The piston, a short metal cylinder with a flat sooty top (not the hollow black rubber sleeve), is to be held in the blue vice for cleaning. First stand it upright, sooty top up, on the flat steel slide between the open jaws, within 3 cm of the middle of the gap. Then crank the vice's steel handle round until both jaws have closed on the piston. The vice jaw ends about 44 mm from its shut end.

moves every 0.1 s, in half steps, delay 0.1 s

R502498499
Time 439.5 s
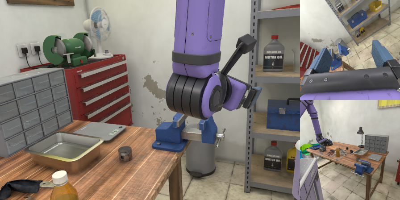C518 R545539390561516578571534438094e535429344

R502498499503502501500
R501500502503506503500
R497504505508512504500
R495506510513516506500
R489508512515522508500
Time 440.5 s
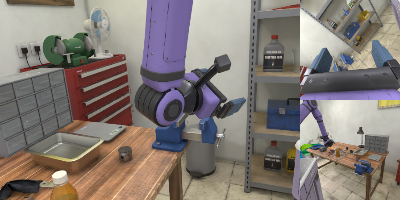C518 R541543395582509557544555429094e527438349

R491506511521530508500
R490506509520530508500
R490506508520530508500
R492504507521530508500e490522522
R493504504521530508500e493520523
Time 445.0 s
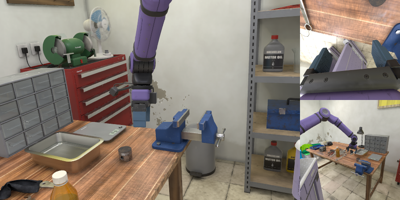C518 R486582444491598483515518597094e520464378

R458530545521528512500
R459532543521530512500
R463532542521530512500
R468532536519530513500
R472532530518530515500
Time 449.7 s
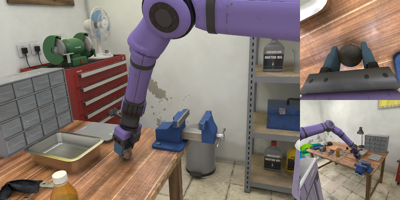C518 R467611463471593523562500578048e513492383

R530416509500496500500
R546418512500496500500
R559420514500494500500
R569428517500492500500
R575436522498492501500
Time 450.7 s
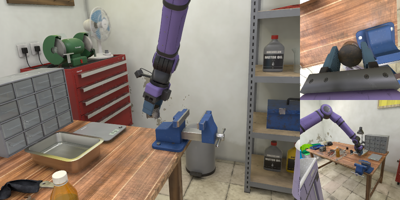C518 R498579472468593520553500585048e533458391

R599496524500490500500
R599498526500490500500
R592498524500490500500
R578498521500492500500
R564500517500494500500e526502523
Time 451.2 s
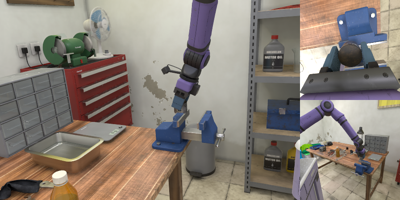C518 R524579479467593516544500590048e548453403

R544502511
R525500506
hold
R504498499
hold
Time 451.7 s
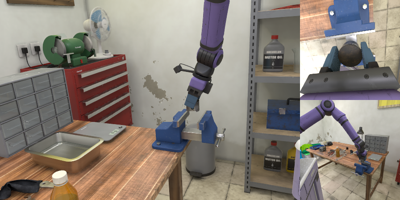C518 R534580482466593516542500591048e553453407

hold
R504504499
R503514497500502500500
R503530497
R501542497
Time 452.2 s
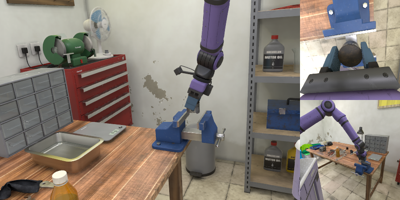C518 R534582482467593516542500591048e553454408

R501552497
R504552499
R504550499
R502540499
R502530499
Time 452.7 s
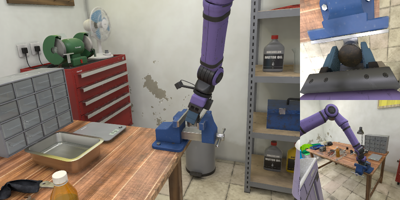C518 R534597482467593516543500591048e553463414

R502520499
R501512497
R501506497
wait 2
R502504499500500500521
hold
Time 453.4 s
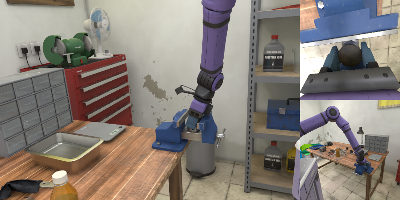C518 R534601482467593516543500590048e553467416

hold
hold
R501490497
R501480497
R503466497501500502500
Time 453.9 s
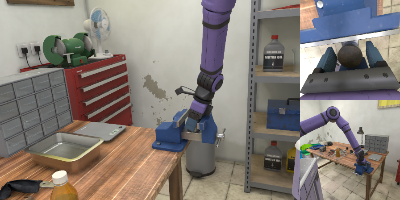C518 R534601482467593516543500590069e553468416

R505448496501500504500
R513438494504500507500
R520438489506500513500
R530448482509500520500
R537462473511500528500e576456513
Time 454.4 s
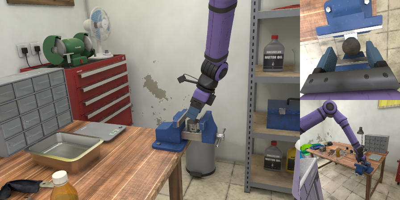C518 R536588480462591518543500590069e559456413

R543474469513500532460e566474516
R544484467515500533460e552490517
R546492466516500535460
R548498465516500535460
R548502465517500532477
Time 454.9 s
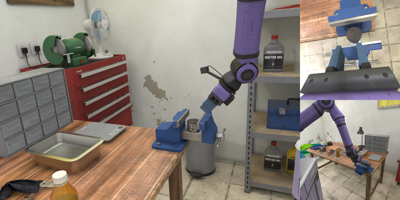C518 R547582472438573529543501590023e575449417

R548502465517500532500
R545504464515498533500
R541510465513498534500
R534518470513498534500
R526528477516498535500
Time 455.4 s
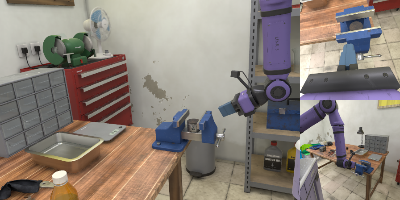C518 R559583463420546538543500590000e588458427

R517540482516498535500
R508550487515500533500
R505552490514500531500
R503548491512500530500
R504536492509500522500
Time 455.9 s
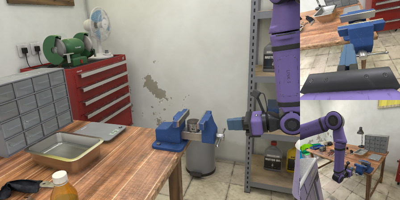C518 R563595459411514543543500590000e599484440

R503524495507500515500
R503512497505498509500
hold
hold
hold
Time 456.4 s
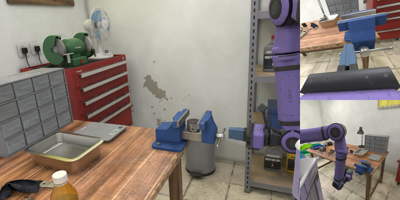C518 R563601458410500543543500590000e603497443

R485504507
R473508513
R469504514
R471500514
R474500511
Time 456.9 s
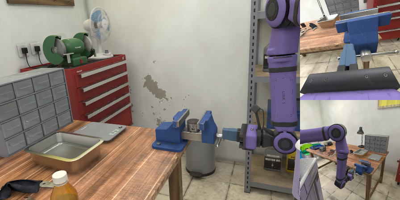C518 R557602461409500542542500591000e601498443

R478502505
R485504499
R492508494
R495512491
R497516490
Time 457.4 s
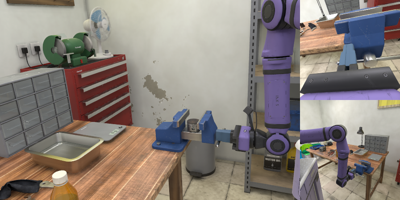C518 R553604461409500542542500591000e598500442

R497524490
R497534490
R498546494
R503558503
R511564522
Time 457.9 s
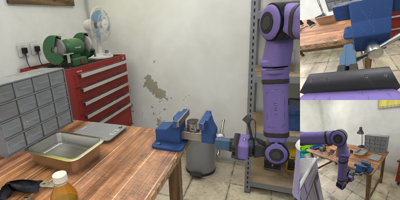C518 R552613460409499543543499591000e597507443

R523560543
R531538563
R537512574
R537478574
R536454570
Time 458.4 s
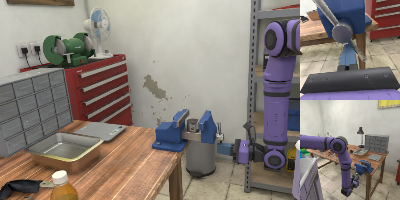C518 R558623474409500542542500591000e601520444

R526428553e509436501
R513412525e499418498
R499408498
R487414473
R474438445
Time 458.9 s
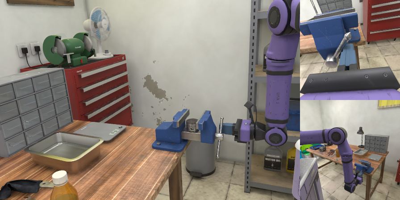C518 R561604481410501543543499590000e603503443

R466462429
R462494424
R462520422
R467550431
R476572451
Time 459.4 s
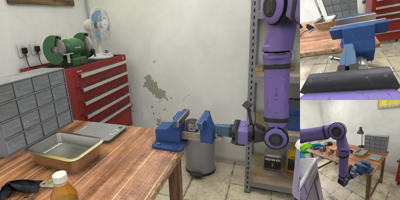C518 R552602464410500543543499590000e598496442

R492584484
R504586507
R518574536e507574502
R530552560e513552500
R536524572
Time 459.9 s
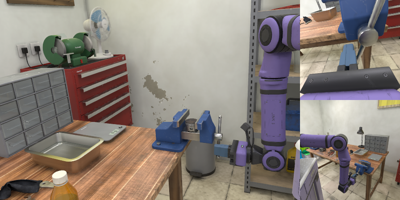C518 R552622466409499542542500591000e597516443

R538494576
R534464573
R531440563
R521420537
R507410508
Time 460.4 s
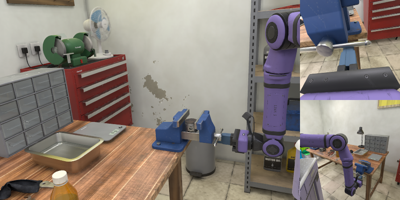C518 R560615482409500542542500591000e602514444

R492410482
R479424456
R468452435e473450490
R463480426
R464512428
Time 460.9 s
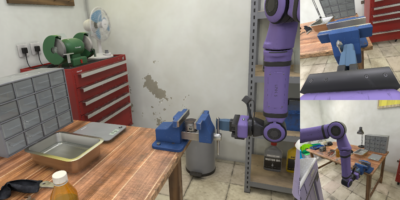C518 R556599473410501543543499590000e600495442

R463536426499498503500
R471564442
R486580471
R500586500
R512584523
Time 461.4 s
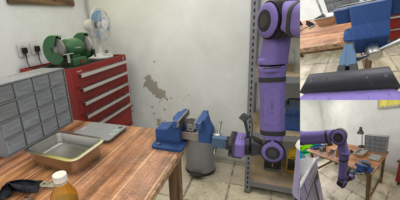C518 R549612461410499543543499590000e595506443

R525564551
R533538569
R538506576
R537478574
R534450567e513456502
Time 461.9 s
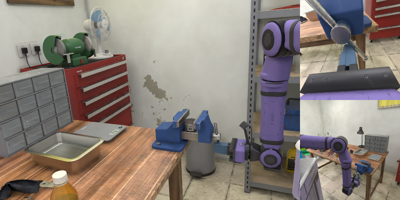C518 R555622476409500542542500591000e599519443

R528426552
R511412522
R499408498
R486418469
R473438444
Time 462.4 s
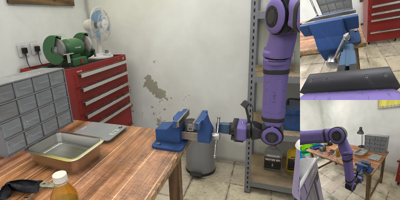C518 R558604482410501543543500590000e601503443

R466468429
R464500423
R463530426
R467554433
R480574458e477578506
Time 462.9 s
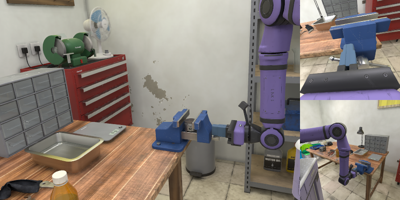C518 R549602465410500543543499590000e596496442

R493584485
R502580508
R516566529
R521542537
R518524536
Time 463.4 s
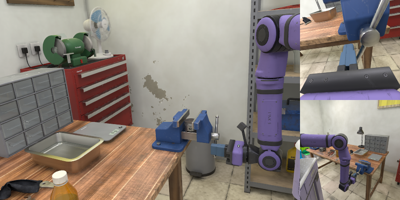C518 R549621466410500543543500590000e594516443

R516510529
R513504519
hold
R506500506
hold
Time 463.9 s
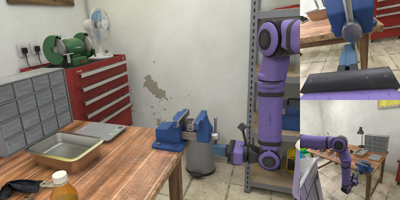C518 R551623471409500542542500591000e596519443

hold
R507500508
R508500512
hold
R508500510
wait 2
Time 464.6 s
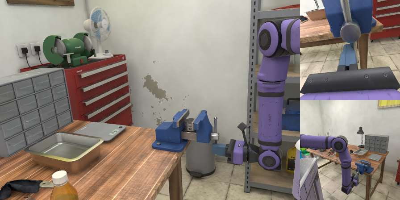C518 R552623471409500542542499591000e596519443

R506500504
R506498498
R513496487
R525494475
R546488468
R556484465500500500540
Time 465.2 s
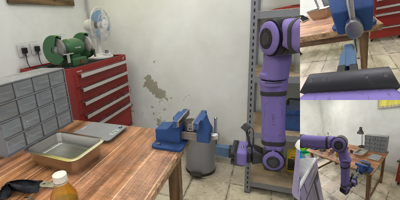C518 R555623467410500543543500590000e597518443

R561476467500500500540
R558470471501500502540
R545476477501500502540e515482501
R531484486500500500540
R515490493500498500532
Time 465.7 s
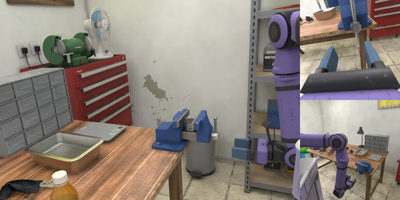C518 R569617460410500543543500590073e604513444

hold
hold
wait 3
R500500500
hold
hold
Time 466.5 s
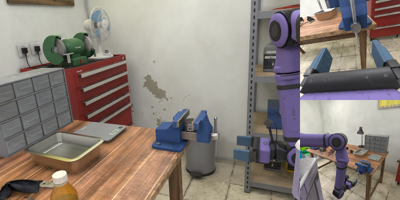C518 R570616460409500542542500591094e605513444

hold
hold
hold
hold
hold
